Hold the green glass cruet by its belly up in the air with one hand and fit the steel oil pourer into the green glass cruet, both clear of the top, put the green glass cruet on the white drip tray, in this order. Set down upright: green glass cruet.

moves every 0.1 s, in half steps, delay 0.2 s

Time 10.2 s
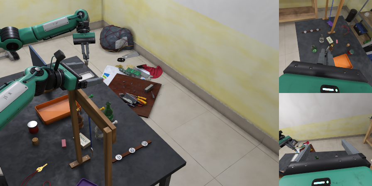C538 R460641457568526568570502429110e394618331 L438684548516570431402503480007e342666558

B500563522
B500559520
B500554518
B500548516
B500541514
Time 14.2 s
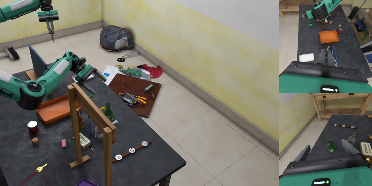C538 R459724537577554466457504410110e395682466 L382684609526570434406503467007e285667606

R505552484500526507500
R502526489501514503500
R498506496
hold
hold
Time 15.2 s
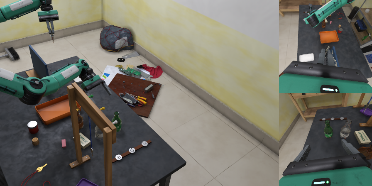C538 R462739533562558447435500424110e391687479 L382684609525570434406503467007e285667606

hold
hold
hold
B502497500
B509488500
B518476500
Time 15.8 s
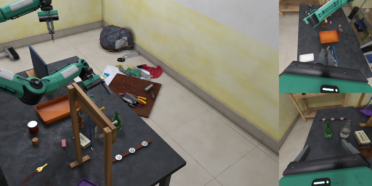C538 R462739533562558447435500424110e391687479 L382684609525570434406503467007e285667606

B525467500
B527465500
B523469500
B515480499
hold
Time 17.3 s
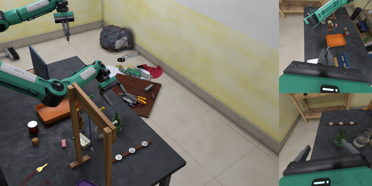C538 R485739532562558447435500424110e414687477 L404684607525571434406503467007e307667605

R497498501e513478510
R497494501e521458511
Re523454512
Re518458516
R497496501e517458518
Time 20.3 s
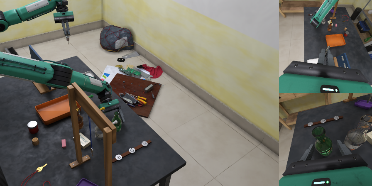C538 R483762505542558431415500448080e421669484 L404684607525570434406503467007e307667605

hold
R498496499500500500460
R498496499500500500460
R497496501500500500460
R497496501500500500460
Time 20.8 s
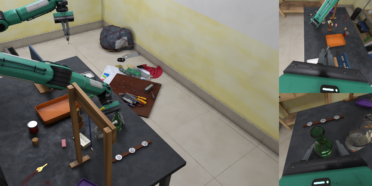C538 R484763504542558431415499447060e421670483 L404684607525570434406503467007e307667605

R496496500500500500490
R496496500500500500490
R496496500500500500490
hold
hold
R498496499
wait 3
R498476511501486498500e509478496 L498498499500498500500
R498456522501472498500e519456484 L501498498500496500500
R493452538500466500500 L504498498501494498500
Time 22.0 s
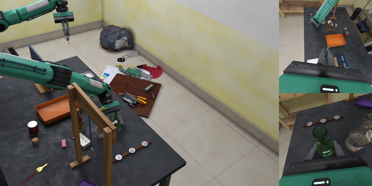C538 R484763505542558431415499448052e421670483 L404684607525570434406503467007e307667605

R486460557498464499500 L505498496501494498500
R482470576498462499500 L506498499498494499500
R478476590500462500500 L506498501498494499500
R473484601500462500500 L506500501500492500500
R468488605500462500500 L506498499500492500500
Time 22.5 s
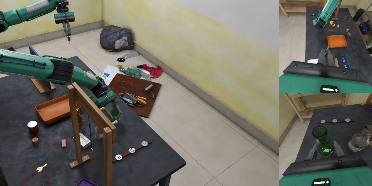C538 R482754517562558447435500424052e425660480 L407684607529570435407503462007e308667604

R463490606500462500500e488498554 L504498498501494498500
R460490607501464498500e485498562 L506498499501496498500
R457492608501464498500 L506498499500494500500
R453494607500464500500 L506498499500494500500
R449492605500464500500 L506498499498494499500
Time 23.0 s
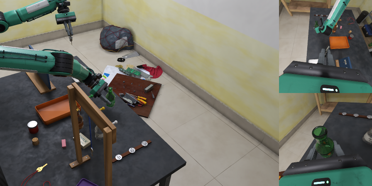C538 R474751546577558472466500406052e423658492 L409685607533570437410503457007e308667604

R446492603500464500500 L506496499498494499500
R443490599500462500500e481498547 L504498498501494498500
R441486595501462498500e481494547 L504498498501494498500
R439484587501462498500e483492539 L506498499500494500500
R436484580500462500500 L506498499500494500500
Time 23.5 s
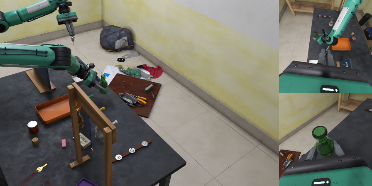C538 R462750572581558496496499400052e418658504 L412685607536570438412503452007e309667603

R437480572500462500500 L507498497500494500500
R439476561500462500500e497496508 L505500496498494499500
R438474551500462500500e503502495 L504498498499494497500
R440472543500462500500 L504498498501494498500
R442468537500462500500 L505498496500494500500
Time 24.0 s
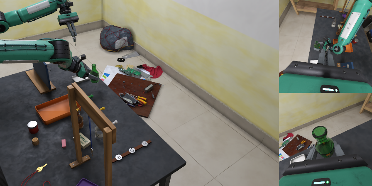C538 R444746597577558529536499407052e416655510 L415685607540569440415503447007e309667602

R443466531500462500500 L503500495500494500500
R447466521502462501500 L503500495500494500500
R451468514502462501500 L503500495500494500500
R456468510500462500500 L503500495498494499500
R460468508500462500500 L503500495499494497500
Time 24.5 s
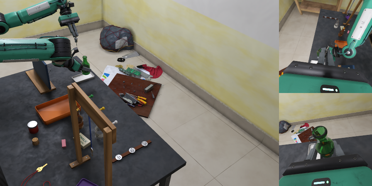C538 R430739606563558551564499423052e419649507 L417686606543569443418504443007e309669601

R468470506501462498500 L499498497501496498500
R474476505501464498500 L497498498500498500500
R480482506500466500500
R489488507500472500500
R495492504500484500500
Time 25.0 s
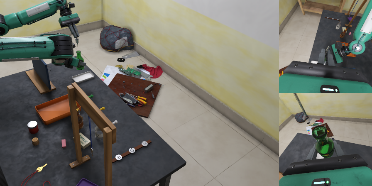C538 R420731609539557572588499453052e423643499 L419686606546569444421504439007e309670601

R497496501500494500500
hold
R497496498
hold
hold
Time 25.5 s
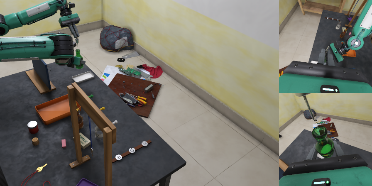C538 R418730610528558577594499466052e424641497 L419686606546569444421504439007e309670601

hold
hold
L494498499
hold
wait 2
L495504485503500499500
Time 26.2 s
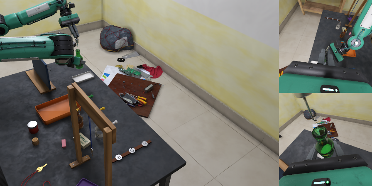C538 R418729610528558577594499466052e424641497 L419686605546569444421504439007e309671601

L493514477
L494526482503500499500
L496534495
L496534502
L496532507
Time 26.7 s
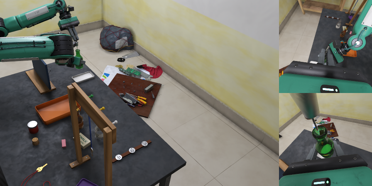C538 R418729610528558577594499466052e424641497 L418690602547570446421505439007e308675600

L495520504
L496508500
hold
hold
hold
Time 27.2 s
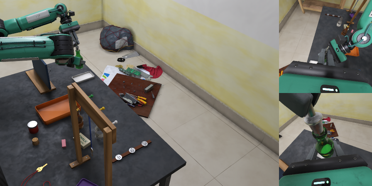C538 R418729610528558577594499466052e424641497 L418697603547570446421505439007e307677599

L496500500503500499500
L498504499
L498508499
L497512498
L496518500
L496518500
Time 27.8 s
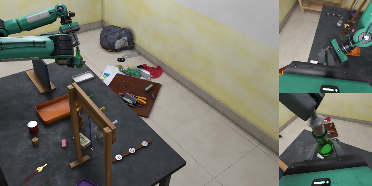C538 R418729610528558577594499466052e424641497 L419698603547570447421506439007e307677599

L496518500
L496520500
L496524500
L496526500
hold
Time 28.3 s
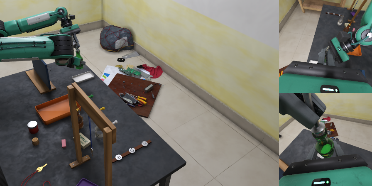C538 R419731609528558576594499466052e423641497 L419702603547570446421506439007e307678598

L494516499
L494504499
L494492499
L495492497
L495496497
